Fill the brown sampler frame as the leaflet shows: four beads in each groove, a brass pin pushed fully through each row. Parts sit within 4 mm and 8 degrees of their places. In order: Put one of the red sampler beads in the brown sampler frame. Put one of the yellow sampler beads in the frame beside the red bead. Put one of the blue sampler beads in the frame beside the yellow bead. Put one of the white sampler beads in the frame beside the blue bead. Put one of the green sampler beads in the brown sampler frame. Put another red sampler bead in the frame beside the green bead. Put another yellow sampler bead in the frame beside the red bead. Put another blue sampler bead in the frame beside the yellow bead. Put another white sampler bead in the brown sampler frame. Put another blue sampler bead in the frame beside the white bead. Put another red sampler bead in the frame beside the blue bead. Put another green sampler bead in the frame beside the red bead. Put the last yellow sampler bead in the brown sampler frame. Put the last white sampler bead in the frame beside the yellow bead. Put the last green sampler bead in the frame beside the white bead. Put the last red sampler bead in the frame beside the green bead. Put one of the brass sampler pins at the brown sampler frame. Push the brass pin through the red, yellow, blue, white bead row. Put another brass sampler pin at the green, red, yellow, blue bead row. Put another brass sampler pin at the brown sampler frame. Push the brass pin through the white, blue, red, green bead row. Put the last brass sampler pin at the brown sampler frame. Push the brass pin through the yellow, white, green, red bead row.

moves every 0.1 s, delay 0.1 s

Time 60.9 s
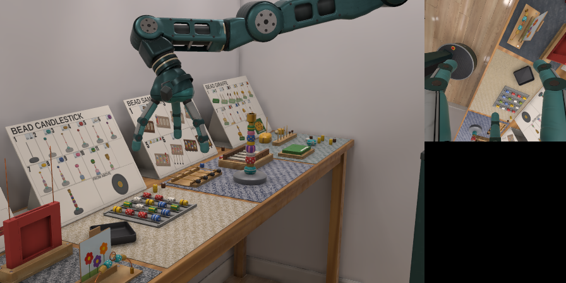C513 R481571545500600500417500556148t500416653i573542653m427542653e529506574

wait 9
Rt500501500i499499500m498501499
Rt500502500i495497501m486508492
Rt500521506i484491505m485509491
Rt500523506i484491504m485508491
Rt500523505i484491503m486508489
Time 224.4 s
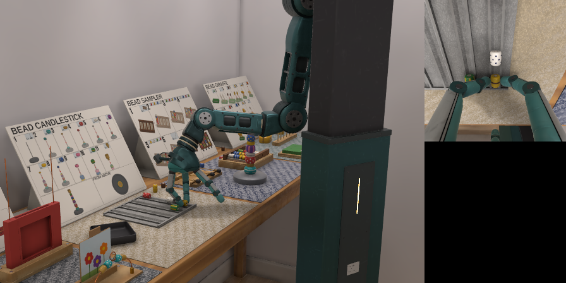C513 R484636632506600497585496553086t500481653i517510654m400558634e560577656

Ri496497499
Rt500502499i494497498
Ri493496497
Rt500503499
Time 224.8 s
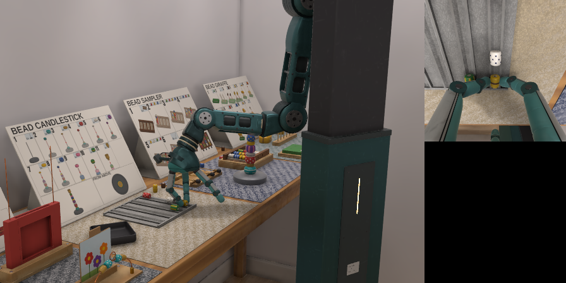C513 R484635632506600497585496553084t500481653i515509653m400558634e560577656

Rt500504499
Rt500505498
hold
R500498500
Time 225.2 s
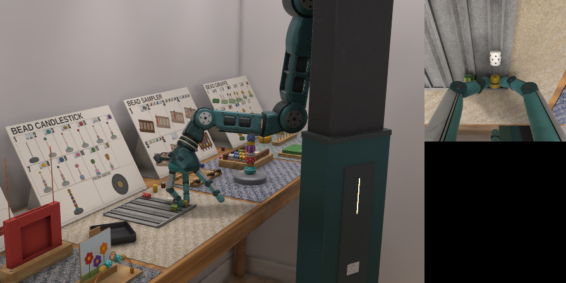C513 R484636632506600497585496553084t500482653i515509653m400558634e560577656

R500489500
R500478502
R498470510
R496468520
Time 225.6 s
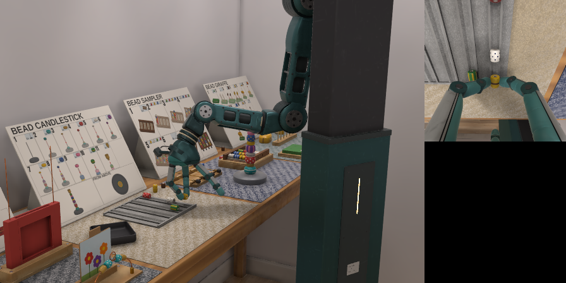C513 R484629633506600497585497553083t500482652i515509653m400558634e560577656

R493473533500500500500
R491481545
R490485550
R489486551
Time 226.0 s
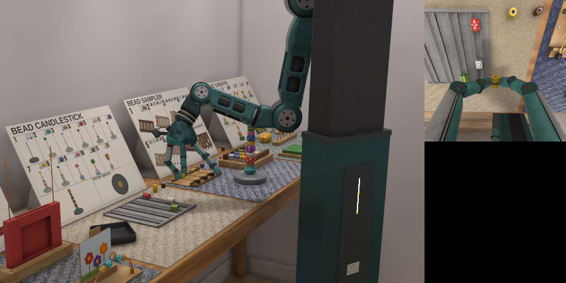C513 R481618648506600496585497553083t500482652i515509653m400558634e558576657

R489487551
R490487551
R490487550
R490488551501501500500
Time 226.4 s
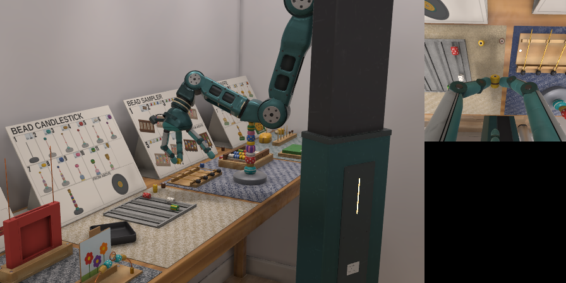C513 R477613671506600496585497553083t500482652i515509653m400558634e550575662

R490489551
R491489551
R492489552
R494490552
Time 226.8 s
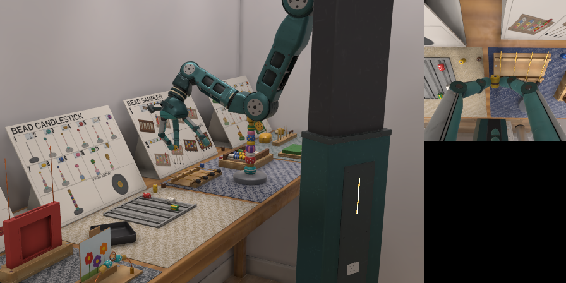C513 R473608693506600496585497552083t500482652i515509653m400558634e540571672

R497491552
R501493552
R509496551
R516498550
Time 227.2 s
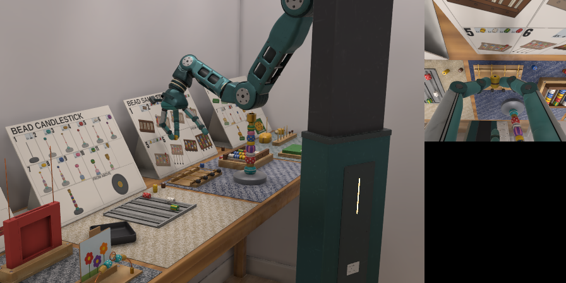C513 R473604716506600496585497552083t500482652i515509653m400558634e533565685

R524501546
R530504543
R536506538
R539508535
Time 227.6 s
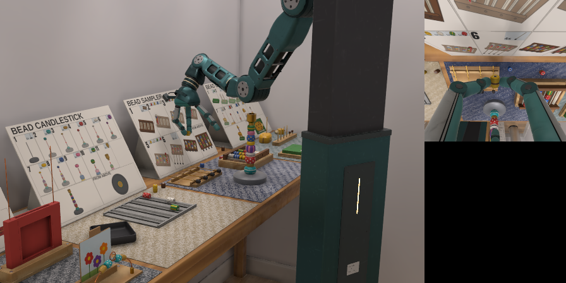C513 R484605736505600496585497552083t500482652i515509653m400558634e536561695

R542510531
R543511529
R545512526500501499500
R546512523
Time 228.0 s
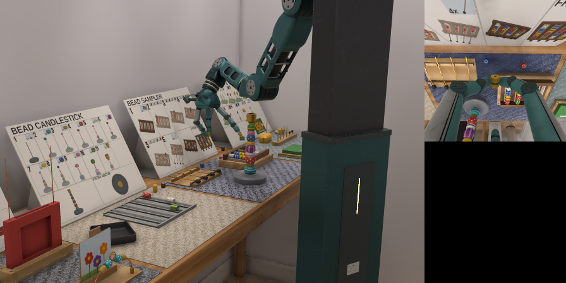C513 R502610749505600496585498552083t500482652i515509653m400558634e544561701

R547513521
R547513519
R548513518
R549514517
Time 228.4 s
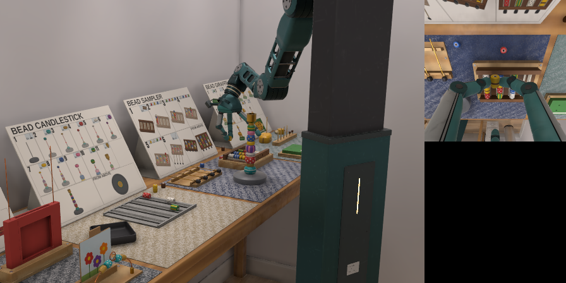C513 R526616758505600496586498551083t500482652i515509653m400558634e555560706

R549513516
R548512514
R541510512
R531508509
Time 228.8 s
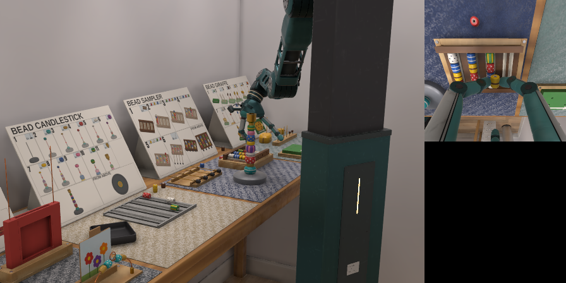C513 R544621764505600496586498551083t500482652i515509653m400558634e562559709

R519507505
R509504503
R503502502
hold
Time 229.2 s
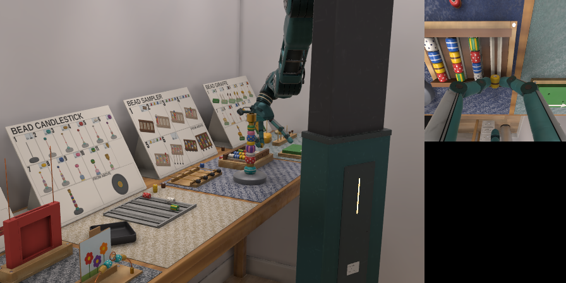C513 R552623766505600496586497551083t500482652i515509653m400558634e566557712

hold
hold
hold
R500505499
R501509499
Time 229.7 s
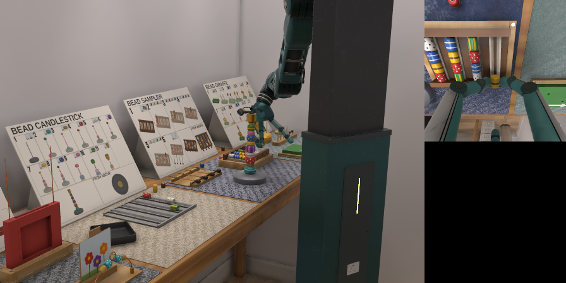C513 R552624766505600497586497551083t500482652i515509653m400558634e566557712

R501510500
R501508501500500499500
R501506500
R501505499
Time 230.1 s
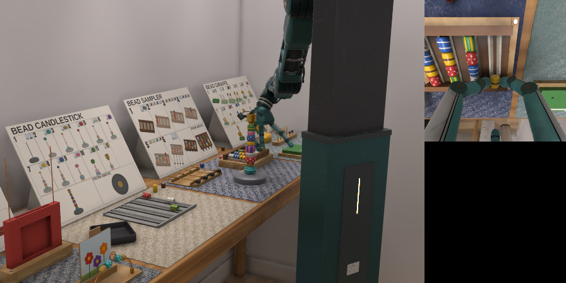C513 R552628766506600496586496551083t500482652i515509653m400558634e566556713

R501503499
R501501499
R501500499
hold
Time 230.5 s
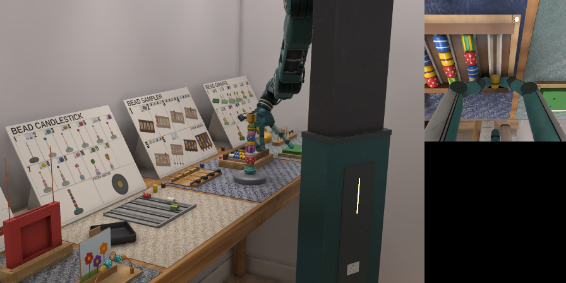C513 R553629766506600497586496551083t500482652i515509653m400558634e566557712

hold
Rt500495500i503502500
Rt500496499
Rt500496499
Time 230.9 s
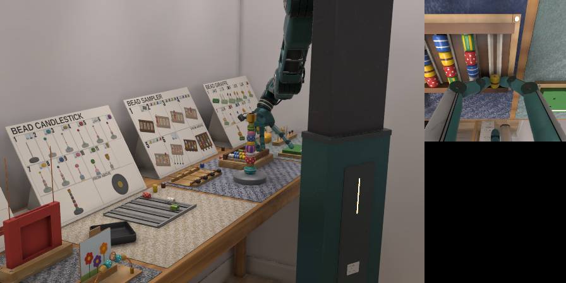C513 R553629766506600496586496551086t500480652i516509653m400558634e566557712

Rt500496500i503502500
Rt500497501i503502500
Rt500499501
hold
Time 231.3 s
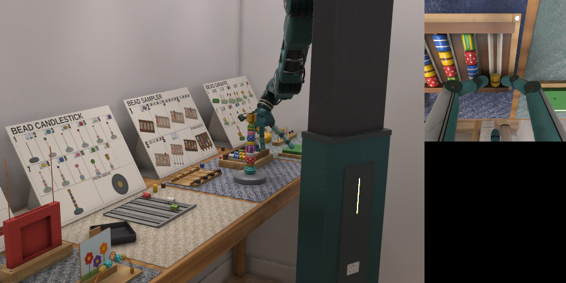C513 R553629766506600496586496551092t500476652i520512653m400558634e566557712

Ri501500499
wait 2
R500489500
R497478499
R483477496
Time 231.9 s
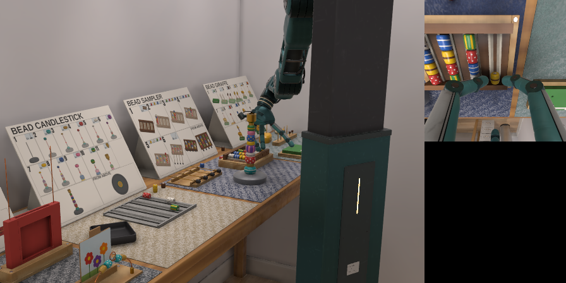C513 R553626766506600497586496551092t500476652i520512652m400558634e566557712

R467481492
R455486488
R449489486
R448489486
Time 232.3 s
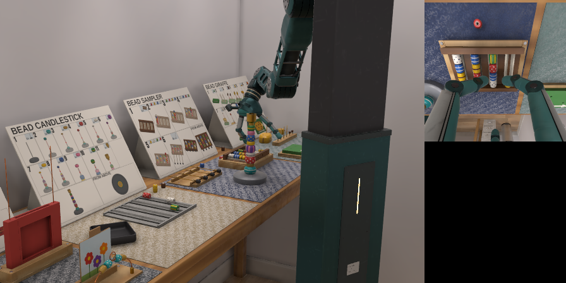C513 R537618762507600496586496551092t500476652i520512652m400558634e561560708

R449488484
R450488482
R450487480
R451487478
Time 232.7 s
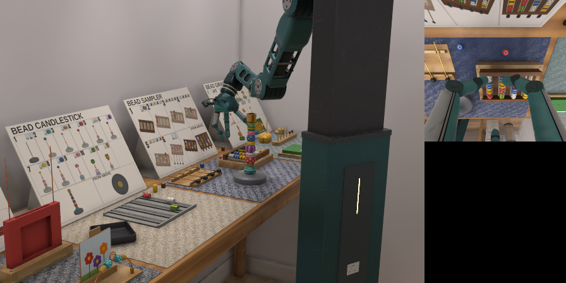C513 R515613755507600496586496551092t500476652i520512652m400558634e551560705

R452488476
R454489473
R455489471
R457491467500500501500
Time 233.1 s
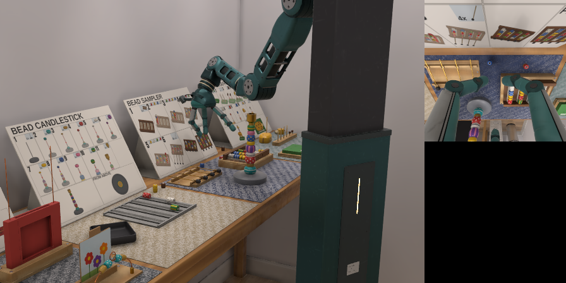C513 R494608744507600496586496551092t500476652i520512652m400558634e541560701

R460492464
R465495459
R469497455
R476501452
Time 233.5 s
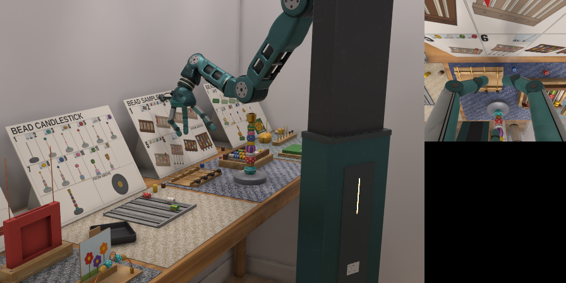C513 R477605728507600497586496551092t500476652i520512652m400558634e534561694

R483504449
R491506447
R496508446
R499510446
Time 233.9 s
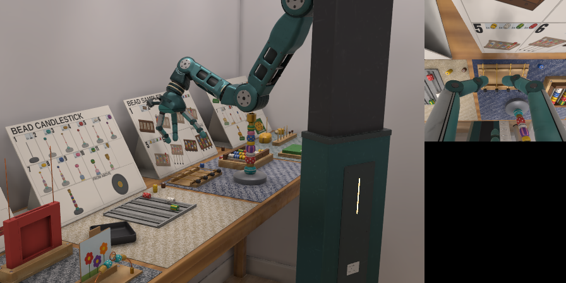C513 R471607705507600497586496551092t500476652i520512652m400558634e534566682

R501511446
R503512446
R504513447
R504514447
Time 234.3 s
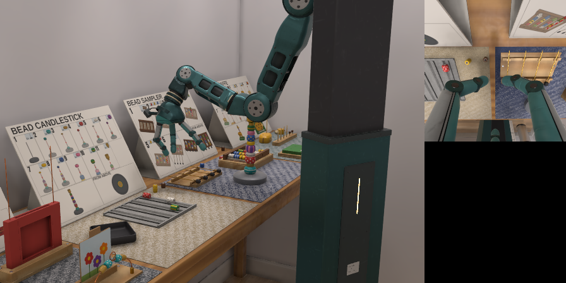C513 R471612679507600497586496551092t500476652i520512652m400558634e542572667

R504514447
R505515447
R505515448
R505515448
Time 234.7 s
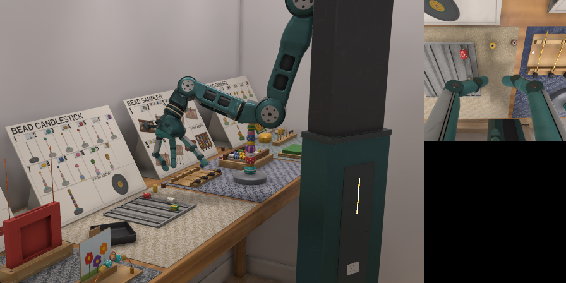C513 R473618658507600497586496551092t500476652i520512652m400558634e547574661

R504516450
R504519460
R502520473
R501516487
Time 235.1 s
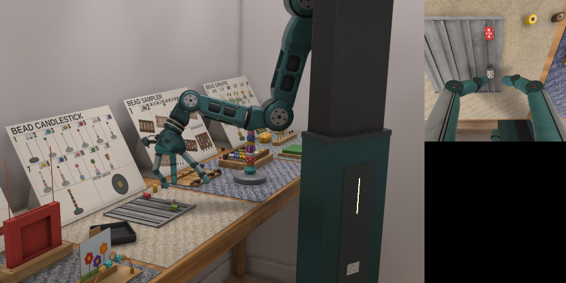C513 R474626639507600497586495551092t500476652i520512652m400558634e551575656

R501510497
hold
R500501500
hold
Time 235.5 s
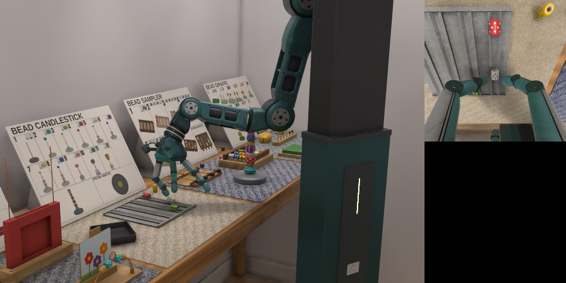C513 R475629637507600497586496551092t500476652i520512652m400558634e551575655

R500500500
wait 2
R500506500500499501500
R500511500
R500512500500499500500
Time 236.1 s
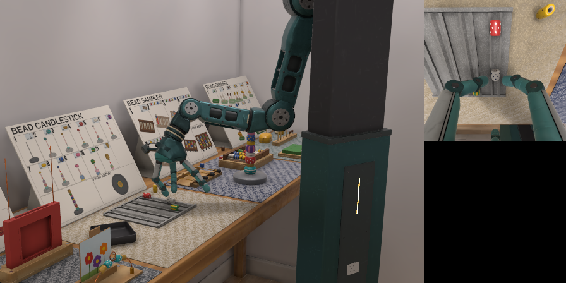C513 R474630637506600497586496552092t500476652i520512652m400558634e552575655

R500511500500499500500
R500508500
R501505500500499500500
R500502500
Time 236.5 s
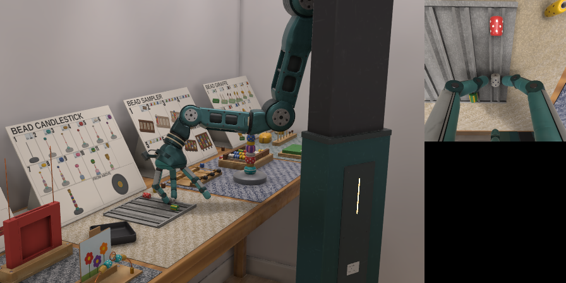C513 R475635637506600497585496553092t500476652i520512652m400558634e552575655

hold
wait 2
Rt500505500i497498501
hold
Rt500505500
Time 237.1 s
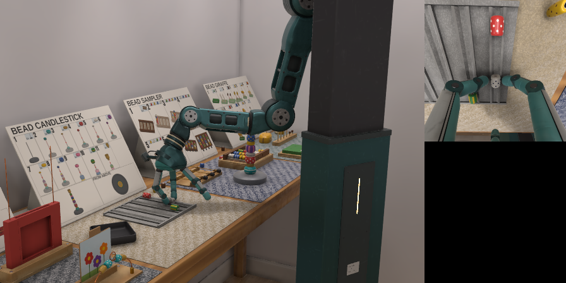C513 R474636637506600497584496553091t500477652i520512652m400558634e551575655

Ri496498500
Ri496498499
Ri496498499
Ri495497499
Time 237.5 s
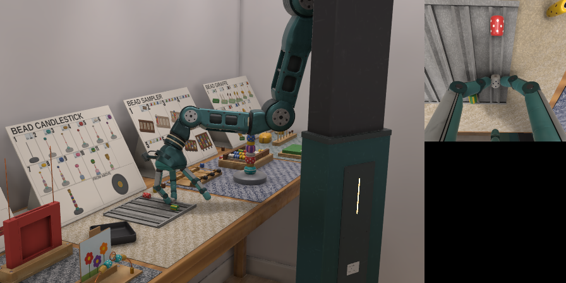C513 R474636637506600497584497553085t500482653i516509653m400558634e551575655

Rt500501500
Rt500502499i494497498
Rt500503499i493496497
hold
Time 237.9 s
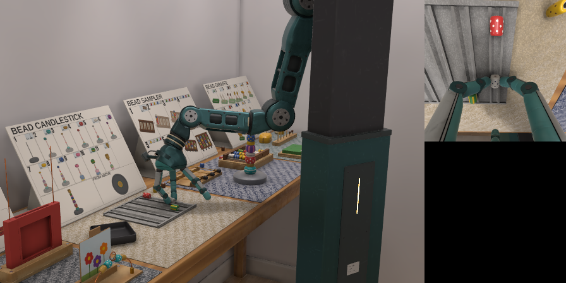C513 R475635637506600497584497553084t500481653i515509654m400558634e551575655

Rt500504499
R500499500
R500489500
R500478501
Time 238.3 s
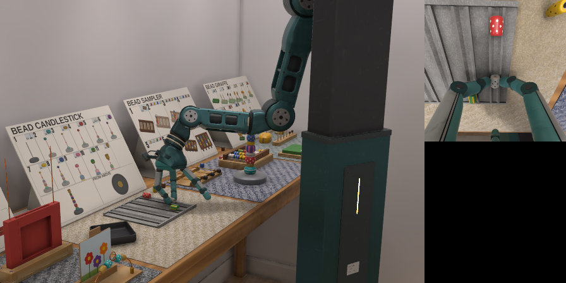C513 R475635637506600497584496553084t500482653i515509653m400558634e552575655

R499470510
R498467521
R497471535
R496479546
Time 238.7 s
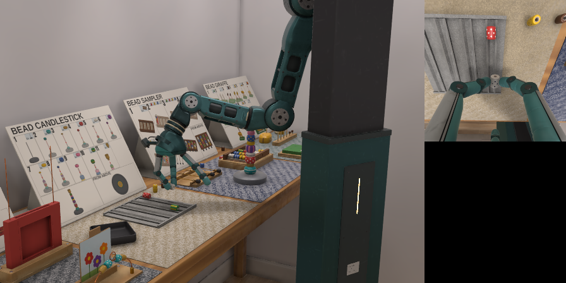C513 R474624641506600497584497553084t500482653i514508653m400558634e551575656

R495484551
R495485552500501500500
R496486552
R496486553
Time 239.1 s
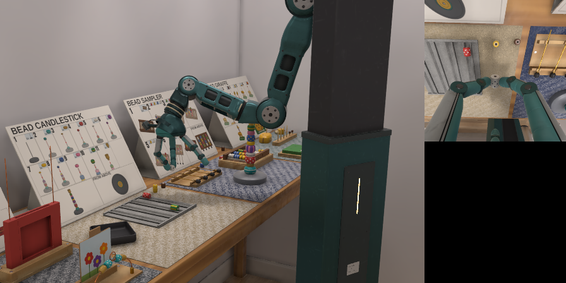C513 R472615665505600496585498553084t500482653i514508653m400558634e545574663

R496487552
R496487553
R497488553
R498488553
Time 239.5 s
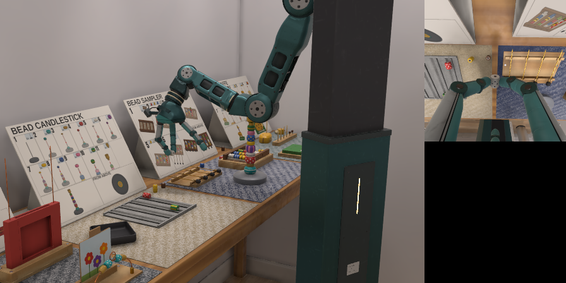C513 R471609688505600496585498553084t500482653i514508653m400558634e538570673

R500489553
R502491553
R506493553
R512494552
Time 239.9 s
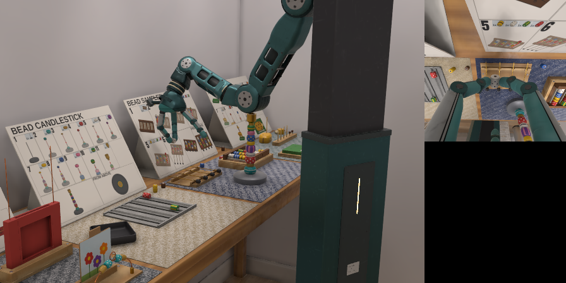C513 R471605709505600496585498553084t500482653i514508653m400558634e534566682

R520497550
R527501546500501499500
R532505542
R536507538
